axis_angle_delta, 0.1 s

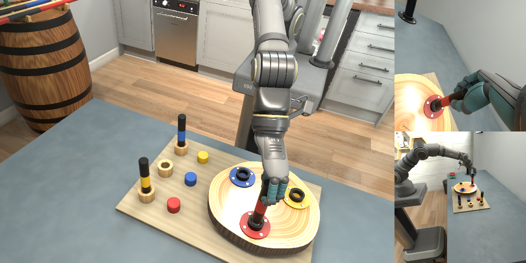R 651 129 173, -1 -1 -100, 90 43 -1, 15, tips 11 25 104, 20 52 105, 5 53 105. Base. Camera 1002 128 577, -71 -30 -64, -43 90 6

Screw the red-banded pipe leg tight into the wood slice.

position: 0.0 -0.1 0.0; rotation: 0.01 -0.01 -1.00 32.3; gripper: 0.0; thumb: 0.3 1.2 -0.3; index: -0.1 -0.6 -0.2; middle: 0.0 -0.8 -0.3
base: 0.0 0.0 0.0
